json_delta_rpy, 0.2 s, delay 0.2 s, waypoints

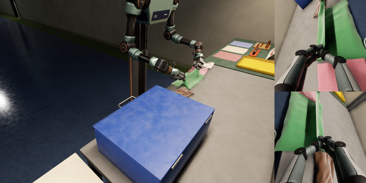R 451 -129 892, 42 70 -57, 81 -1 59, 0, tips 0 0 143, 12 2 146, -12 3 148. L 453 134 892, 41 -71 -57, -81 0 -59, 0, tips 0 0 144, 12 0 146, -12 0 145. Base. Camera 911 -1158 1458, -56 63 -54, 74 67 0

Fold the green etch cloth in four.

{"right": {"position": {"x": -31.2, "y": -1.1, "z": -16.0}, "rotation": {"roll": 0.1, "pitch": -3.9, "yaw": 0.4}, "thumb": {"thumb_x": 0.0, "thumb_y": 25.5, "thumb_z": -18.4}, "index": {"index_x": 0.0, "index_y": -22.5, "index_z": -13.9}, "middle": {"middle_x": 0.0, "middle_y": -26.8, "middle_z": -16.7}}, "left": {"position": {"x": -32.6, "y": 0.4, "z": -16.0}, "rotation": {"roll": 0.0, "pitch": -3.9, "yaw": -0.4}, "thumb": {"thumb_x": 0.0, "thumb_y": -26.5, "thumb_z": -19.0}, "index": {"index_x": 0.0, "index_y": 23.0, "index_z": -14.0}, "middle": {"middle_x": 0.0, "middle_y": 21.9, "middle_z": -12.8}}, "base": {"forward": 0.4, "left": -0.3, "turn_left": 0.0}}
